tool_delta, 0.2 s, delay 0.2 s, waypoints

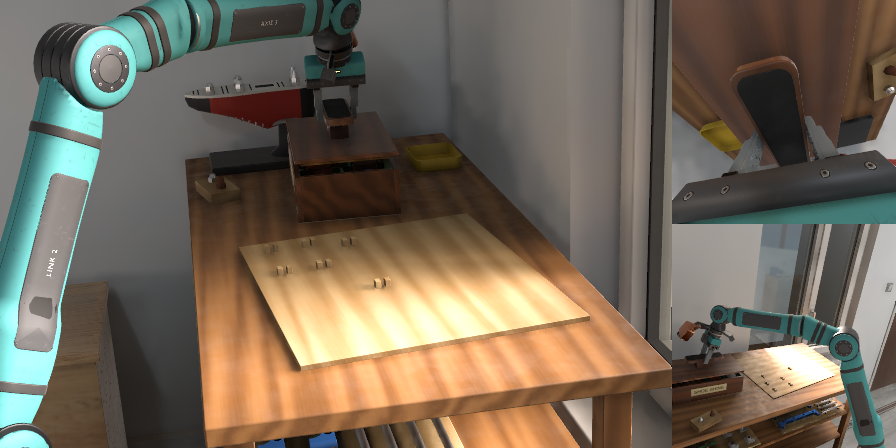R -33 511 2118, -3 94 33, -100 0 -9, 54. Base. Camera 1472, -2 33 94, 100 7 0

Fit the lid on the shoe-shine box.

R504498505500500500491 B500500500
